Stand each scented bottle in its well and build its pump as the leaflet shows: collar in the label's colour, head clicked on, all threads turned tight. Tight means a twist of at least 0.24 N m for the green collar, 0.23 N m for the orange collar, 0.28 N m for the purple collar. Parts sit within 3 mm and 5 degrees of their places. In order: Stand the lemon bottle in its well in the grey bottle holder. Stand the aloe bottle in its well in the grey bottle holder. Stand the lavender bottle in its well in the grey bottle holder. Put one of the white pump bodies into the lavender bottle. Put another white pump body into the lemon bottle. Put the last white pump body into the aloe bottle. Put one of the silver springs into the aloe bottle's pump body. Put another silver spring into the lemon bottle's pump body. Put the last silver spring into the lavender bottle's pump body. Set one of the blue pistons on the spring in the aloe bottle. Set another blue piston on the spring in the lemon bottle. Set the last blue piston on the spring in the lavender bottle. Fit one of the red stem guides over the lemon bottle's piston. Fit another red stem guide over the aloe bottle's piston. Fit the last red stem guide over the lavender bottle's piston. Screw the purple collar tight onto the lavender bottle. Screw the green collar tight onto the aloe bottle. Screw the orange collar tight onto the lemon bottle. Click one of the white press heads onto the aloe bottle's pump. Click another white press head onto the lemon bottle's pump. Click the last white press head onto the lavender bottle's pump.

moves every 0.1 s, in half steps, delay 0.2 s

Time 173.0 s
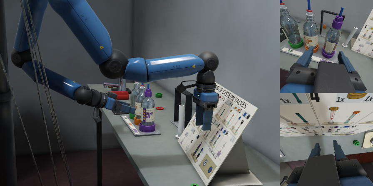C513 R557604555499600500531500405045e478546545 L491612656586534538540500409084e372554650

R473532402500484500500
R475532403498484500500
R476534401498484500500
R475536403500484500500
R476536409500484500500
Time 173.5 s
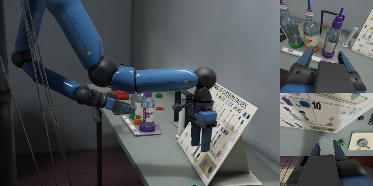C513 R550613528500600500546500411045e470550535 L491612656586534538540500409084e372554650

R480542425498486500500
R484548442498486500500
R490542465500490500500
R496530483500496500500
R499516496498498500500
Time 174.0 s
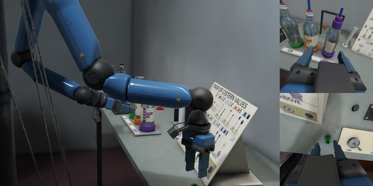C513 R545625510500600501557501418045e469550529 L491612656586534538540500409084e372554650

hold
hold
R500498500
hold
hold
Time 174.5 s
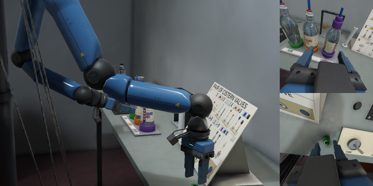C513 R545627509500600500558500418045e469550529 L491612656586534538541500409084e372554650

hold
hold
L501500502
hold
L500500500
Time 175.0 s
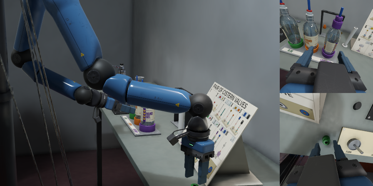C513 R545627509500600500558500418045e469550529 L491612656586534538541500409084e372554650

hold
hold
R500514500
R498532500
R498542500
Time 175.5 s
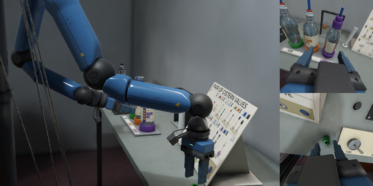C513 R545629509500600500558500418045e470550529 L491612656586534538541500409084e372554650

R498546500
R498538500
R500524500
R500512500
hold
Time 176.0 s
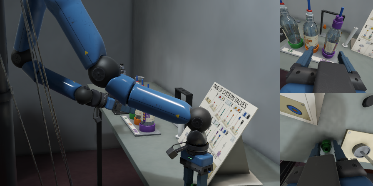C513 R544639509500600500558500418045e474548528 L491612656586534538541500409084e372554650

hold
R500498500502502500481
hold
R500500500500500500500
hold
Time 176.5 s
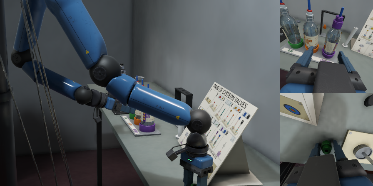C513 R544639509500600501557501418040e474547527 L491612657586534538541500409084e372554650

hold
hold
R500496502500500500493
R500482502500496500500
R499462506500490500504
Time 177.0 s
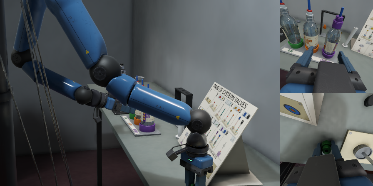C513 R544639509500600500557500418032e474547528 L491612656586534538541500409084e372554650

R497444520500482500500
R495434534500478500500
R493438546500474500500
R493450554500470500500
R491462566500466500500
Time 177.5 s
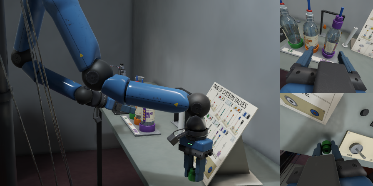C513 R544625516500600500571500429032e466552532 L491612656586534538541500409084e372554650

R491466576502464500500
R490466586501464502500
R490464595500466500500
R487464600500466500500
R485462599502464500500
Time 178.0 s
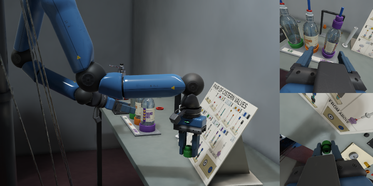C513 R541614538500600500590500456032e461554539 L491612656586534538541500409084e372554650

R487462598502464500500
R487462598502464500500
R489462598500464500500
R489462598500464500500
R489462598502466500500 L500500500
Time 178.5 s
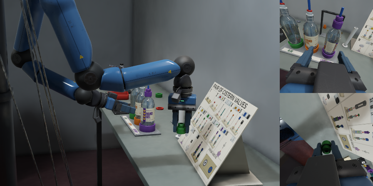C513 R538604565500600500599500489032e460554546 L491612656586534538541500409084e372554650

R487464598501466502500
R487462598500464500500
R487462598500464500500
R487462598502464500500
R487462598502464500500
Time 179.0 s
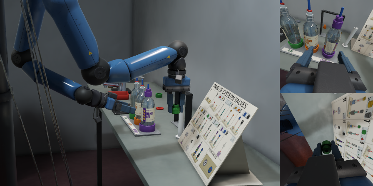C513 R535594593500600499597500523032e465551557 L491612656586534538541500409084e372554650

R487462598500466500500
R487462598500466500500
R489462598502464500500
R489462598502464500500
R487462598500464500500
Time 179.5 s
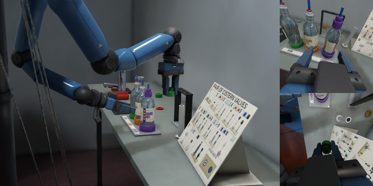C513 R531583620500600500584500555032e471543571 L491612656586534538541500409084e372554650

R487462598500464500500
R489464590502468500500
R490470580502472500500
R492478558500478500500
R495484536500486498500
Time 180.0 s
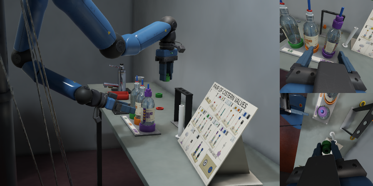C513 R528574646499600500562500578032e475531588 L491612657586534538541500409084e372554650

R498492516
hold
hold
hold
hold
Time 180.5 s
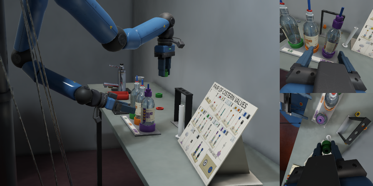C513 R528572650500600500557500582032e476528591 L491612656586534538541500409084e372554650

B500501500
B498506500
B496514500
B495522500
B494529500
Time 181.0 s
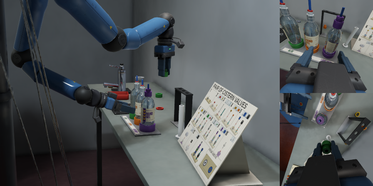C513 R527572652500600500557500582032e474528593 L490612658586534538541501409084e371554653

B492534500
B490538500
B489542500
B489544500
B489545500
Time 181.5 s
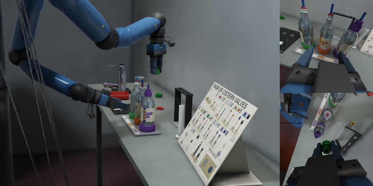C513 R517572670500600500557500582032e465528611 L480612676586534538541500409084e361554670

B489545500
B490545500
B490542500
B491539500
B491534500
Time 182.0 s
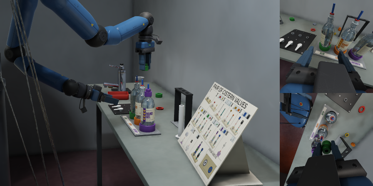C513 R505572693500600500557500582032e453528633 L468612699586534538541500409084e349554692

B493529500
B494522500
B496516500
B498508500
hold
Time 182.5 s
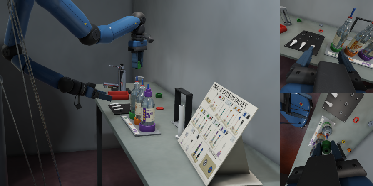C513 R497572706501600500557500582032e445528647 L460612712586534538540500409084e341554706

hold
hold
hold
hold
hold
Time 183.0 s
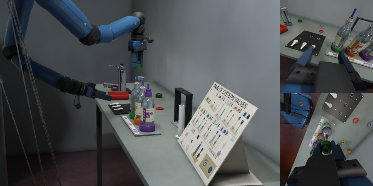C513 R497572706500600500557500582032e445528647 L461612712586534538541500409084e341554706

R499514504 L514502493
R499530504 L534502482
R502534500 L553506470
R502528499 L568508461
R500516498 L572508461
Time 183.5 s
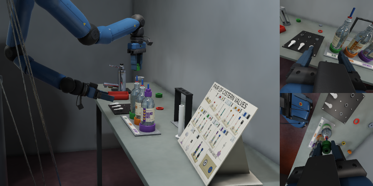C513 R497577707500600500557500582032e445528647 L467613709586534538541500409084e348556706

L567506465
R498500501 L548504475
L529502485
L512500493
hold
